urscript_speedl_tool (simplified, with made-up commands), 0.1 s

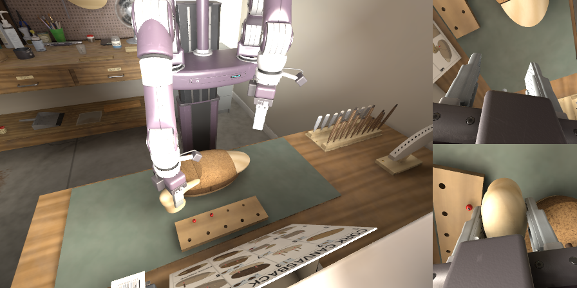R -115 530 359, 0 100 -1, -69 1 73, 51. L 144 335 511, 0 100 0, 23 0 97, 59. Base. Camera 644, 3 65 76, 100 -4 0

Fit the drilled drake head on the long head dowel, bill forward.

right: speedl(in_tool([-0.022, 0.007, -0.043, 0.02, -0.04, -0.73]), a=5)
right: rq_move(143)
left: speedl(in_tool([0.000, 0.000, 0.000, 0.03, -0.02, 0.04]), a=5)
left: rq_move(94)
set_base([0.000, 0.000, 0.00])
